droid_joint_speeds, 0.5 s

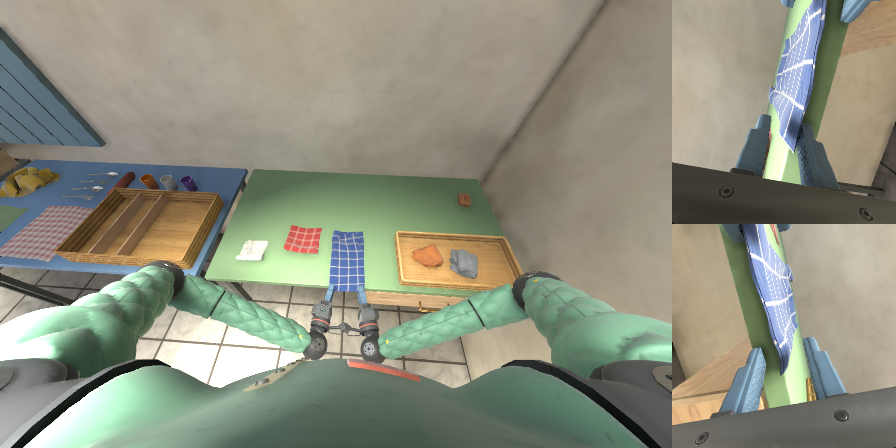R joints 39 36 -120 107 -63 -94 30, 463 -96 805, 99 14 -5, 6 0 100, 38. L joints 41 30 -121 105 -62 -90 29, 472 17 809, 96 -27 -5, -5 1 -100, 26. Torso joints 915. Base. Head 0 52. Camera 135 -1 1667, 61 0 -79, 0 -100 0

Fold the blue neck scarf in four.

[0.00, 0.00, 0.00, 0.00, 0.00, 0.00, 0.00, 0.65, 0.00, -0.02, -0.02, -0.03, 0.01, -0.01, 0.02, 1.00, 0.002, 0.000, 0.000, 0.000, 0.00, 0.00]
